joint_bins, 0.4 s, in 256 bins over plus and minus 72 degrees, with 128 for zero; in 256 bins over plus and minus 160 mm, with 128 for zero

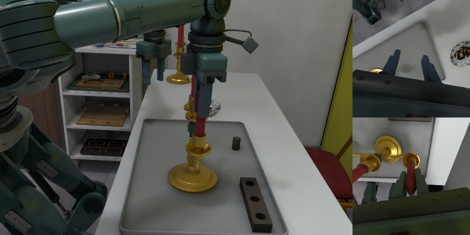R joints 118 56 -108 91 -75 96 23, 480 -329 257, 0 0 -100, 18 -98 0, 19. L joints 98 29 -89 111 -81 92 -143, 389 70 191, 0 0 -100, 71 70 0, 48. Torso joints 328. Base. Camera 372 -948 519, 8 91 -41, 100 -7 4

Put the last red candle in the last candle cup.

127 128 128 129 127 127 128 33 128 128 128 128 128 128 128 110 128 128 128 128
